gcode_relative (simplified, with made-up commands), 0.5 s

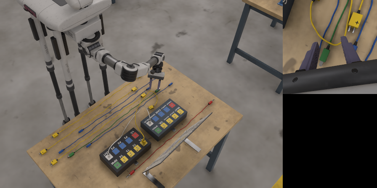R 604 229 48, 30 -46 -83, -84 -54 0, 46. Base. Camera 1511 -815 1649, -45 45 -77, 70 71 1

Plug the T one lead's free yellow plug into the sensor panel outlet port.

G91 G1 X6.5 Y-10.8 Z18.2 A-1.4 B-0.6 C0.5 S45.6
